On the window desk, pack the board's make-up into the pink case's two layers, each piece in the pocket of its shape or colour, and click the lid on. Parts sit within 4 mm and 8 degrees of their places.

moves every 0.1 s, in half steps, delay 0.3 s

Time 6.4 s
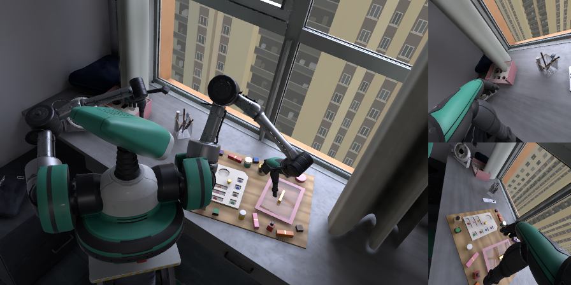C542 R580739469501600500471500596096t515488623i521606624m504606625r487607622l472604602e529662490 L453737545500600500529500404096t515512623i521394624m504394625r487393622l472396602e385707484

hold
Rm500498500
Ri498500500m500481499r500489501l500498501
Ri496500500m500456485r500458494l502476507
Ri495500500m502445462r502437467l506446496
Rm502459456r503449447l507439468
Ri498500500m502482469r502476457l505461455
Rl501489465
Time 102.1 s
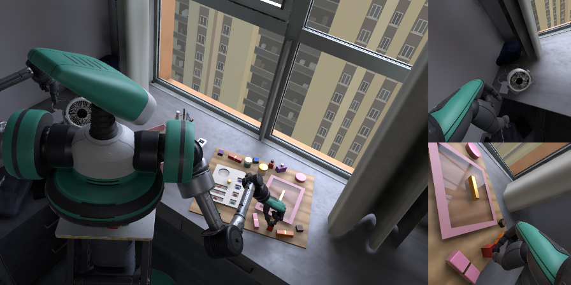C542 R597798467507593463598499517002t515534624i516558626m506544567r490541560l479540554e537738402 L372726544500600500521500402023t515479624i515427626m507456574r490460566l478461560e322690455

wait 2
R500492500
R500474500
R494456506500498500500e509488493
R483442515500494500500e511486491
R462440529500488500500e510488495
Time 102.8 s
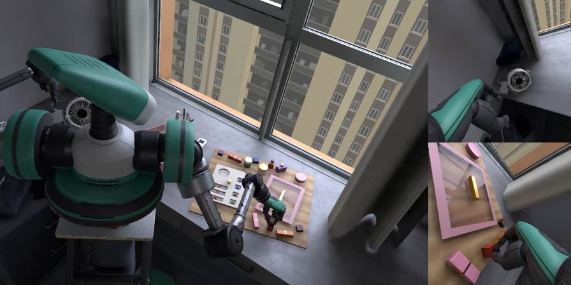C542 R596797467507593463598500517003t515534624i516558626m506545565r490541558l478541553e538737402 L372726544500600500521500402023t515479624i515427626m507456574r490460566l478461560e322690455

R438444545500480500500t502508498r500501500
R419452558500474500500i501491497
R411460565500472502500m500500499r500501499l500500499
R408468569500470502500e520504528
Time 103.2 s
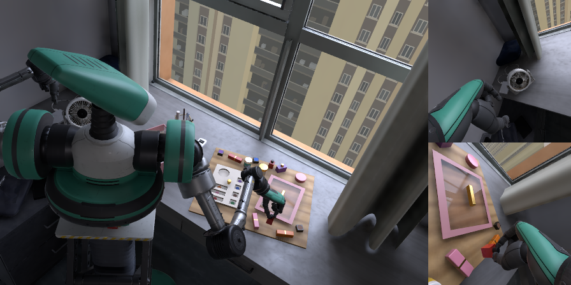C542 R592786471509593464597499523003t515534624i516558626m506545565r490542558l478541553e539735400 L372726544500600500521500402023t515479624i515427626m507456574r490460566l478461560e322690455

R408474571498468500500e525506536
R408478569498468500500e525510544
R406480571500470502500e522514552
R406482571500470502500
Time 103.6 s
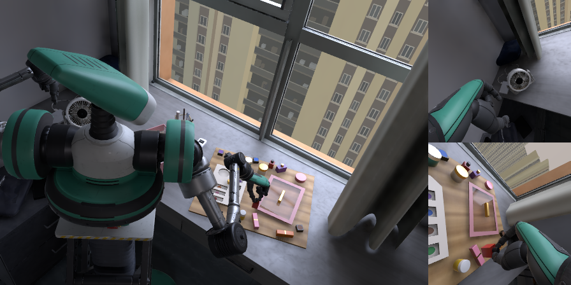C542 R574778484516593466591499542003t515533625i516558626m506545565r490542557l478541552e543736405 L372726544500600500521500402023t515479624i515427626m507456574r490460566l478461560e322689455

R406482571500468502500
R406486571500468502500
R406488571500468502500
R408490571502470502500
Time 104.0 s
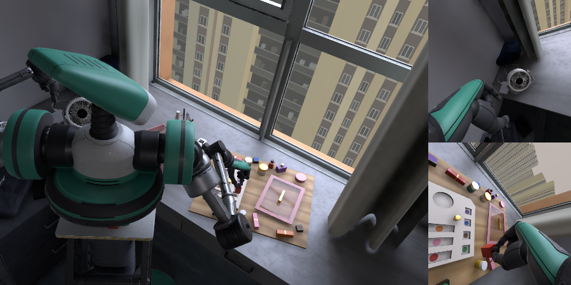C542 R556774498524592470579499561003t515533625i516558626m506545564r490542557l478541552e547739417 L372726544500600500521500402023t515479624i515427626m507456574r490460566l478461560e322689455

R408492571500470502500
R406494571500468502500
R404494571500468500500
R406496571502468502500
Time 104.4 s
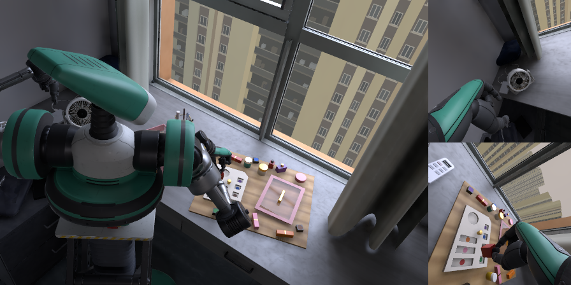C542 R537772512529593476564500577003t515533625i516558626m506545564r490542557l478541552e545744433 L372726544500600500521500402023t515479624i515427626m507456574r490460566l478461560e322689455

R406498573502468502500
R406502573500468502500e460512573
R406506573500468502500e458508571
R410510569500470502500
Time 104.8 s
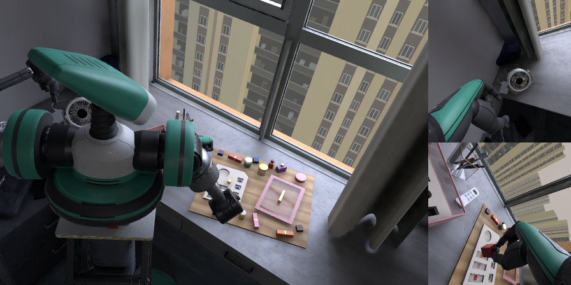C542 R518771527534592483546500589003t515533625i516558626m506545564r490542557l478541552e538748448 L372726544500600500521500402023t515479624i515427626m507456574r490460566l478461560e322689455

R417514564502472502500
R432522551502476502500
R453530534502482502500
R475546518
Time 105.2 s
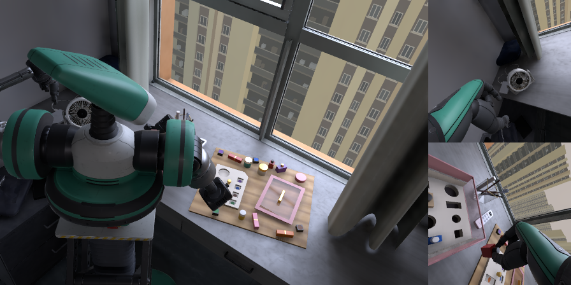C542 R500772541537592490526500596003t515533625i516558626m506545564r490542557l478541552e530749461 L372726544500600500521500402023t515479624i515427626m507456574r490460566l478461560e322690455

R491564507
R500570502
R502560500
R500540500
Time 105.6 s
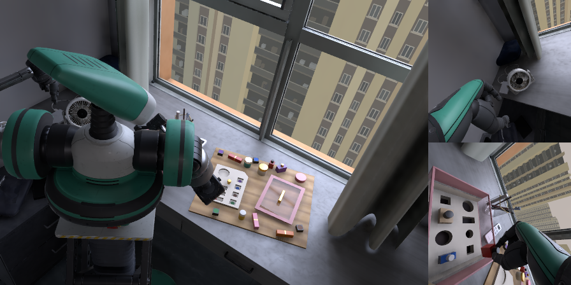C542 R491779547538592494516500599003t515533625i516558626m506545564r490542557l478541552e526750463 L372726544500600500521500402023t515479624i515427626m507456574r490460566l478461560e322689455

R500520500
hold
hold
hold
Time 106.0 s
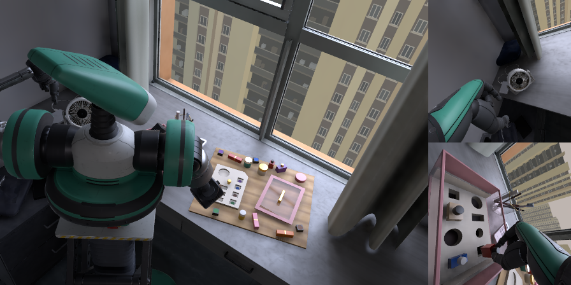C542 R491790547537593494516500599003t515533625i516558626m506545564r490542557l478541552e525751461 L372726544500600500521500402023t515479624i515427626m507456574r490460566l478461560e322690455

R500500500500508500500
R502500500500518498500
R502500500500524498500
R502500500500524498500
R500500498500516498500t500509497i501493498
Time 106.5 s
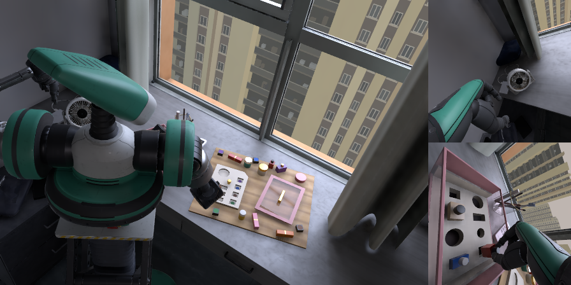C542 R491790547537593493520500598003t515533625i516558626m506545564r490542557l478541552e524752461 L372726544500600500521500402023t515479624i515427626m507456574r490460566l478461560e322689455

hold
hold
hold
R502504500502502500500
